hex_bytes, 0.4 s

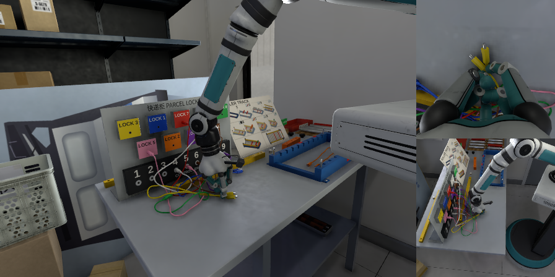R 23 372 646, 18 98 0, -98 18 1, 25, tips 0 17 121, 10 0 145, -15 -21 75, 12 -15 97, -7 0 144. Base. Camera 386, -2 27 96, 100 7 0

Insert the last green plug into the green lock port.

80C59E8798117D57E2CD3800800800800800800800800800800800800800800800800800800
